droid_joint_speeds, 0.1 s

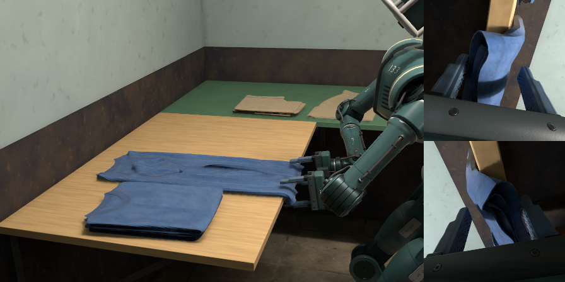R joints 42 32 -109 115 -46 -95 19, 399 -89 799, 99 1 -17, -17 4 -98, 64. L joints 44 26 -110 110 -43 -99 14, 411 75 794, 99 3 -16, 16 -6 98, 65. Torso joints 361. Base. Camera 243 1576 1489, 24 -91 -33, -97 -25 -3

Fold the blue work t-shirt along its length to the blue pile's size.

[-0.01, 0.01, -0.01, 0.07, -0.02, -0.04, -0.04, 0.47, -0.01, 0.00, 0.00, 0.08, -0.02, -0.06, -0.05, 0.46, 0.000, 0.000, 0.000, 0.00]
